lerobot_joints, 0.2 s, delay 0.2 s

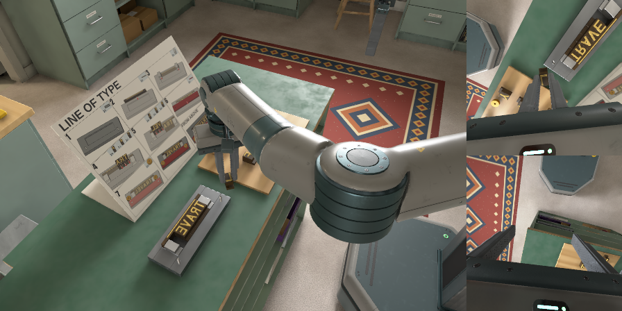R joints 121 42 -104 133 -68 81 -95, 425 -175 1095, 0 0 -100, 0 100 0, 128. L joints 96 42 -105 86 95 -79 -11, 677 301 935, 0 -1 -100, 81 59 0, 19. Torso joints 715. Camera 450 789 1604, 27 -62 -74, -93 -37 -3
{"right_j1.pos": 121.2, "right_j2.pos": 42.4, "right_j3.pos": -104.3, "right_j4.pos": 132.6, "right_j5.pos": -68.2, "right_j6.pos": 80.5, "right_j7.pos": -94.5, "right_grip.pos": 100, "left_j1.pos": 96.0, "left_j2.pos": 42.2, "left_j3.pos": -105.4, "left_j4.pos": 86.2, "left_j5.pos": 95.4, "left_j6.pos": -78.6, "left_j7.pos": -11.2, "left_grip.pos": 15, "t1.pos": 715.3}

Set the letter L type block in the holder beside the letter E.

{"right_j1.pos": 121.3, "right_j2.pos": 42.4, "right_j3.pos": -104.2, "right_j4.pos": 132.5, "right_j5.pos": -68.1, "right_j6.pos": 80.6, "right_j7.pos": -94.5, "right_grip.pos": 100, "left_j1.pos": 95.6, "left_j2.pos": 45.3, "left_j3.pos": -106.6, "left_j4.pos": 69.0, "left_j5.pos": 98.2, "left_j6.pos": -79.4, "left_j7.pos": 1.4, "left_grip.pos": 0, "t1.pos": 714.7}
